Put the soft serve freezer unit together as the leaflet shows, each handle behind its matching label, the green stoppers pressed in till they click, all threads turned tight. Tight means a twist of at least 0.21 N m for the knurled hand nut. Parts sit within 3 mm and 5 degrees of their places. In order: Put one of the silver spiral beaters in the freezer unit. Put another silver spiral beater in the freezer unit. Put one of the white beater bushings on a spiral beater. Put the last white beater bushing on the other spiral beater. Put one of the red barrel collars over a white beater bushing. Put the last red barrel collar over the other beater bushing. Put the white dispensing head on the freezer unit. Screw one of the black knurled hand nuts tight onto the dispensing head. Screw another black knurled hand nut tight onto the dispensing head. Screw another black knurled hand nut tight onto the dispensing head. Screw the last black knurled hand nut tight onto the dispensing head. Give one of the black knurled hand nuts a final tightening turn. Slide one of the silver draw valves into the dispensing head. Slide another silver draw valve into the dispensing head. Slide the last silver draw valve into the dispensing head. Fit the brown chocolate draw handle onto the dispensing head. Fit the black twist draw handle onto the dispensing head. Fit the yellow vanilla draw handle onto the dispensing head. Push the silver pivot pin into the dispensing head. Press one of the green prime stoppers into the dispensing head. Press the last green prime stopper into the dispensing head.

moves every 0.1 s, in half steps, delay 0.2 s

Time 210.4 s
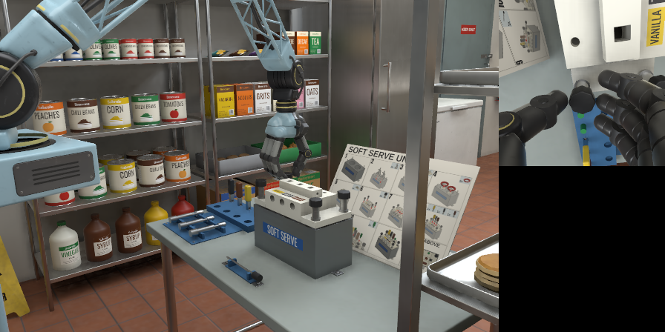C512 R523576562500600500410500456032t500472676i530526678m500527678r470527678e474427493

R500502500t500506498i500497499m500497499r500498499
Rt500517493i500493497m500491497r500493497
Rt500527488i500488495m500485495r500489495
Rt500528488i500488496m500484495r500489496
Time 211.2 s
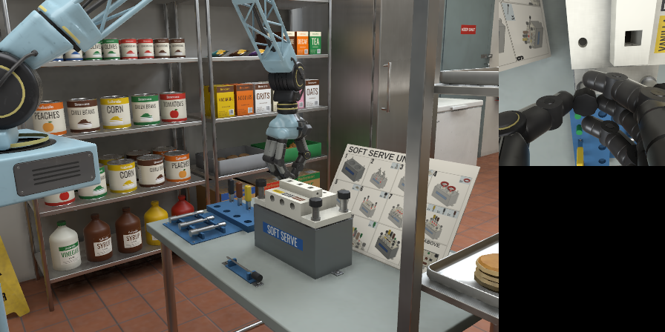C512 R524577563500600500411500454025t500479675i530508673m500527678r470510673e474428493

R494500500500608500500t500516494i500504502m500484496r500503502
R493500502500608500500t500515494i500504501m500485496r500504501
R492500503500608500500t500513495i500504501m500486496r500504501
R494500504500608500500t500513496m500487497
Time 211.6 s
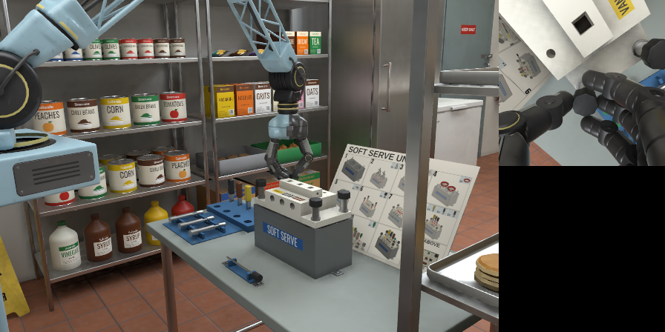C512 R524577562500600500402500518025t500479675i530509674m500527678r470511674e469426501

R493500506500610500500
R495500507498612499500t500515494m500486496e456496554
R495500507498614499500t500515494m500487496
R497500507501614498500
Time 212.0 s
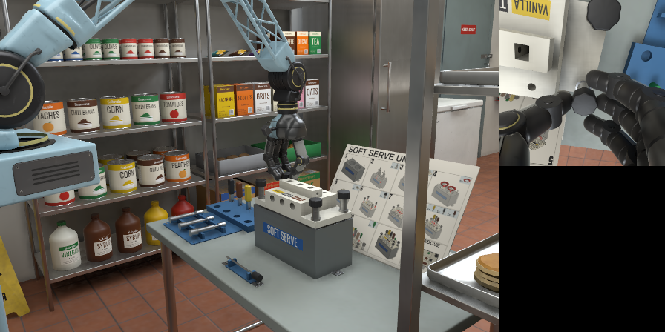C512 R523577562499600500441499581026t500477676i530513675m500526678r470514675e462424508

R498500506501610498500
R500500506500608500500m500488497
R502500507500608500500
R502500505500608500500t500516494i500499500
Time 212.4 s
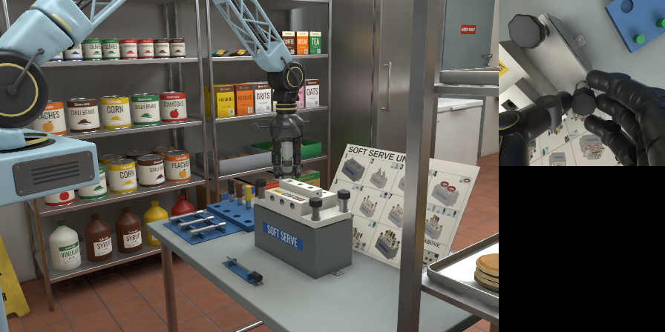C512 R523577562500600500516500599025t500477675i530513675m500526678r470514675e454424518

R502500505500608500500m500487496e462514547
R502500505500608500500t500515494
R502500505499608497500
R503500503499608497500
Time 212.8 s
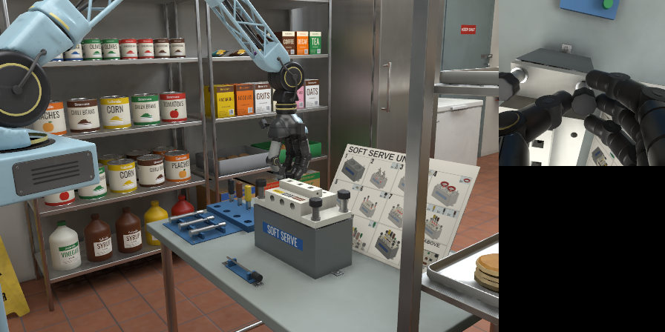C512 R522577562499600500580500560025t500477675i530512675m500526678r470514675e448426526

R503500503500608500500i500501500
R504500501500606500500
R504500501500604500500t500515495i500499500m500486496r500499500
R504498501500604500500t500516494m500485496e466526543
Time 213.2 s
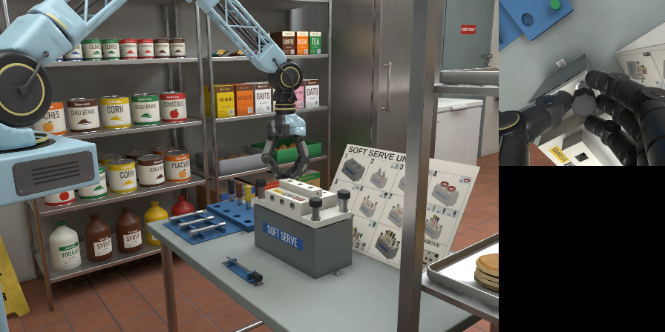C512 R522577562500600500599500489025t500478675i530512675m500526678r470514675e441429535

R504498500500604500500
R503500499500600500500
R503500499500600500500t500514495i500501500m500485496
R501500496500600500500
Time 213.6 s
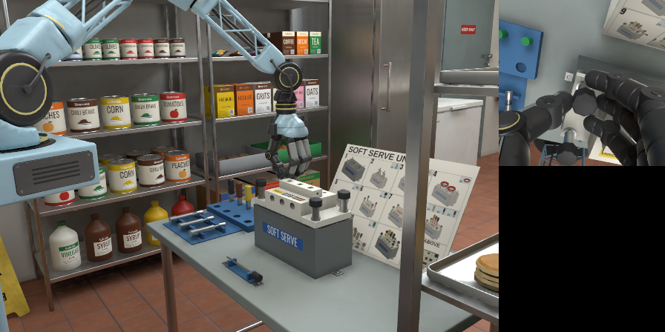C512 R522577563500600500566500425025t500478675i530512675m500527678r470514675e434434543

R501500496500598500500t500512496m500486497r500501501e468536537
R499500497500598500500e464544544
R499500497499596502500t500512496i500501500m500487496
R499500497499596502500t500511496m500488496r500501500
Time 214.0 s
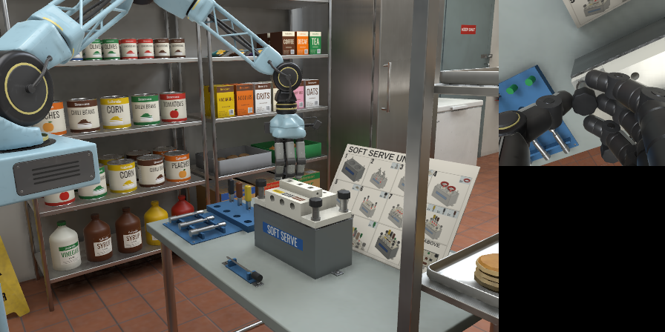C512 R523577563500600500502500400025t500478676i530512675m500527678r470514675e429440550

R499498497500572500500t500505498m500494498
R496496500500534500500t500501500i500499500m500500501r500499500
R496492500500486500500t500499500i500501500m500501500r500501500e496496499
R496484499500442500500m500501500e503478486
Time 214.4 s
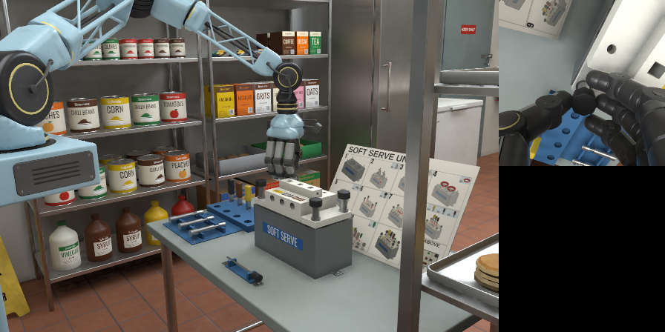C512 R523576562500600500443500418026t500477676i530513675m500526678r470515676e424447556

R498482499500414500500t500500499i500502500m500501499r500502500e516458470
R501486498500404500500t500499499i500502500m500502500r500502500e534444451
R503496499500404500500t500495500i500506501m500505500r500506501e539450449
R501498498500404500500t500495500i500510502m500503500r500509501
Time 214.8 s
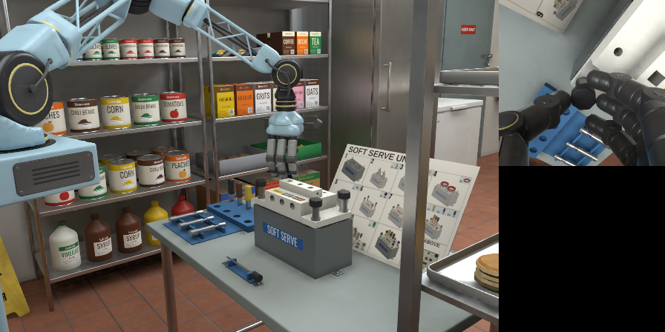C512 R523574563500600500471500404029t500475676i530514675m500528679r470516676e425443553

R500498500500402500500i500510502m500501499r500509501
R500498500500402500500i500508501m500498499r500506501
R500500500500400500500i500504501m500497500
R500500500500400500500i500502501r500502501e526476465
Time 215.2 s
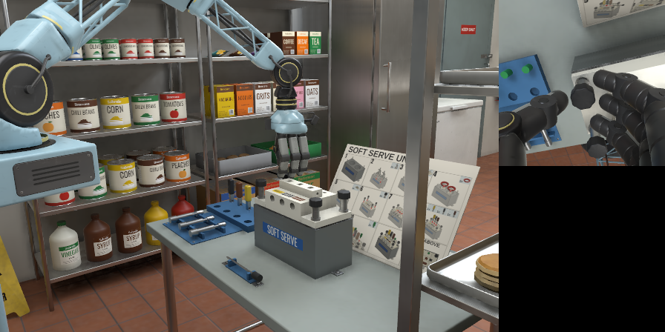C512 R523574562500600500539500408036t500471676i530523677m500531678r470524677e432434544

R500498500502398501500
R501498498502398501500i500501500
R501500498500398500500
R500500500500396500500e528484466
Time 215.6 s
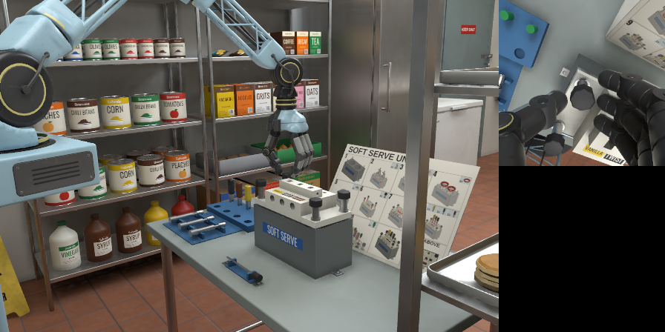C512 R523574563500600500590500457034t500470676i530527678m500528678r470527678e438429536

R500500500500396500500
R501500498500394500500
R501498498500394500500
R500498500500394500500
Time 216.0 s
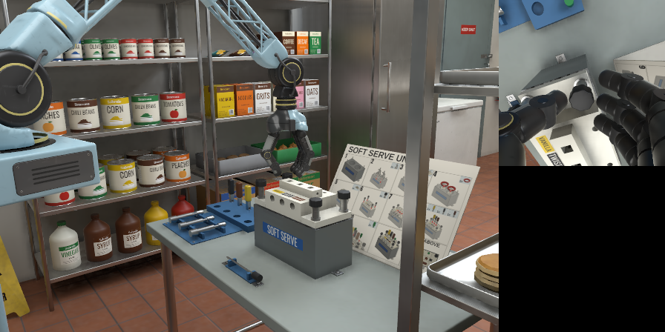C512 R523574563500600500596500529034t500470676i530527678m500528678r470527678e444426529

R498500499499394502500
R500500500499394502500
R500500500502394501500
R500498500502396501500e530496462
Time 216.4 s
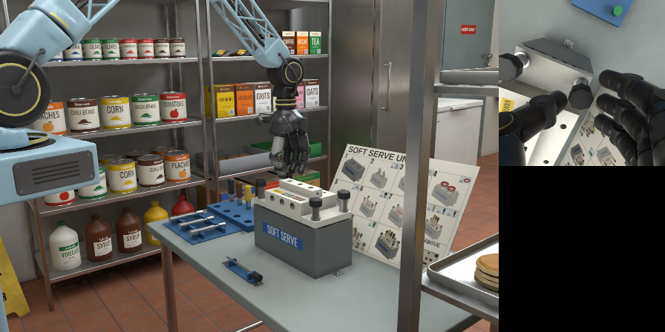C512 R523574562500600500549500587034t500470676i530528678m500528678r470527678e451423520

R501498498500396500500
R500500500500394500500
R500502500500394500500
R501500498500394500500
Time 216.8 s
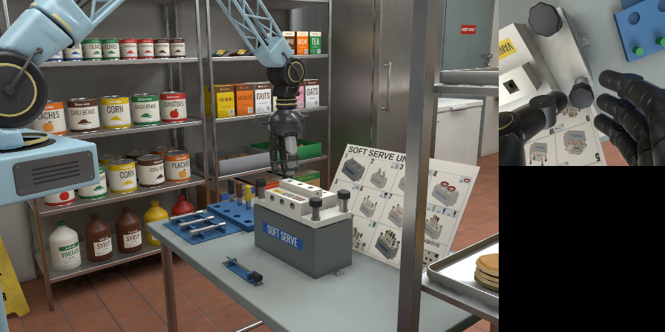C512 R523573562500600500476500597034t500470676i530528678m500528678r470527678e457422512

R500500500500394500500
R500500500500394500500
R501500498500394500500
R501502498499394502500
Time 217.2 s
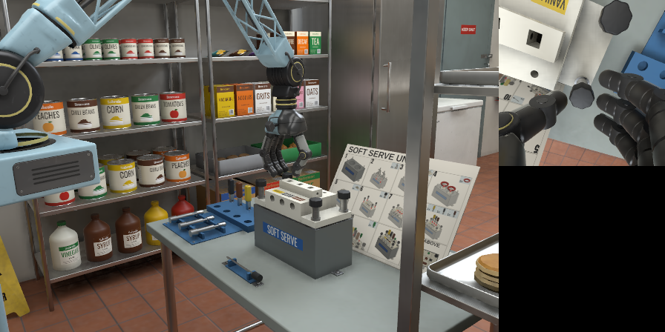C512 R523574562500600500415500553034t500470676i530528678m500528678r470527678e464423503

R500510500499394502500
R500520500502400501500t500501500i500499500m500498500r500498500
R500518500502434501500t500505500i500495500m500495500r500495500
R500510500500472500500m500494500r500495500
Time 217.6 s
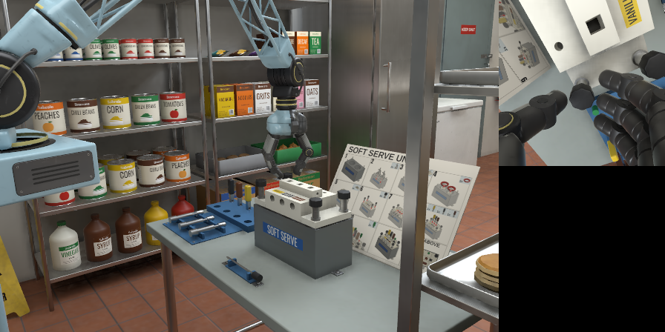C512 R523574562500600499402500480034t500470676i530528678m500528678r470527678e472426495

Rt500505500i500495500m500494500r500495500
Rt500500501i500499500m500499499r500499500
Rt500509497i500496499m500493498r500496499
Rt500520492i500491497m500488496r500491497
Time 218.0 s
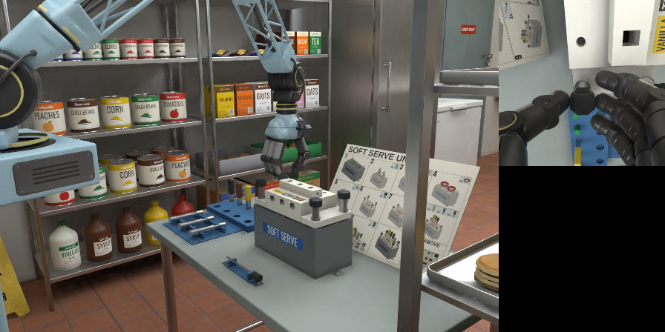C512 R523577562500600500412500452028t500474676i530523678m500525679r470522678e475429492

R500502500500506500500t500527488i500487495m500483494r500487495
R498500499500538500500t500524489i500491496e484492519
R496500499500578500500t500522490i500494498m500481494r500494498
R494498498500602500500t500520492i500499500r500499500
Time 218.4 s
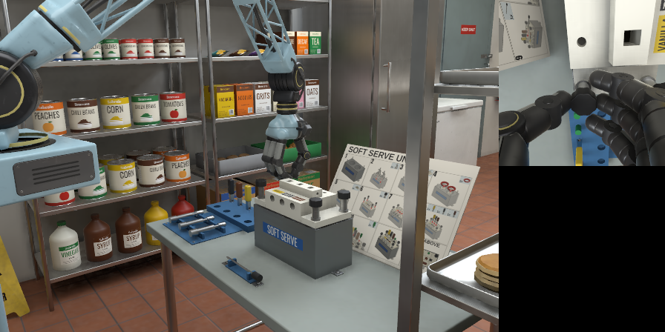C512 R523577563500600500412500453025t500478675i530515675m500526678r470514675e475429492

R494498498500608500500t500518493i500500501m500481495
R496500500500608500500t500517493i500502501m500482495r500502501
R494498504501608498500t500516494i500502501m500483495
R494498504501610498500t500514494i500503501m500484495r500503501
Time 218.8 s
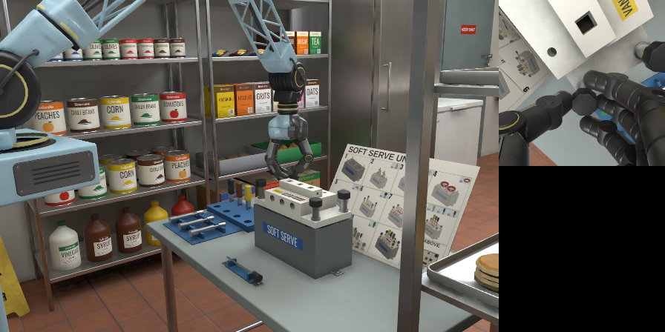C512 R524577562499600500401499514025t500478675i530510674m500526678r470509674e470426499

R494500504500612500500t500514495m500485496e456492552
R496500505500612500500t500513495i500502501r500502501
R495500507498612499500
R498500506498612499500
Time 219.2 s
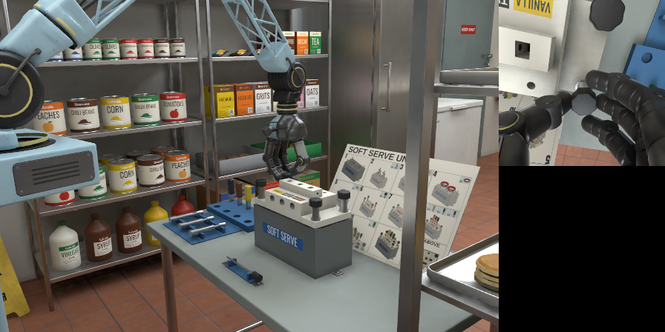C512 R523577562500600501439499579025t500477675i530513675m500526679r470511675e463425507

R498500506500612500500
R498500506500610500500
R500500504500608500500
R500500504500608500500
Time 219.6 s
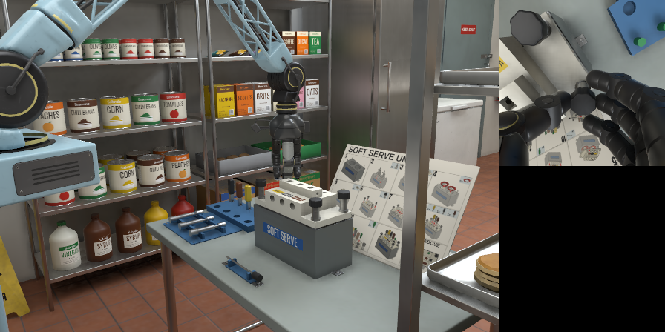C512 R523577562500600500513500599025t500476675i530513675m500525679r470512675e456425517

R500500504500608500500
R500500504498608499500
R502498505498608499500e459516550
R502498505500608500500
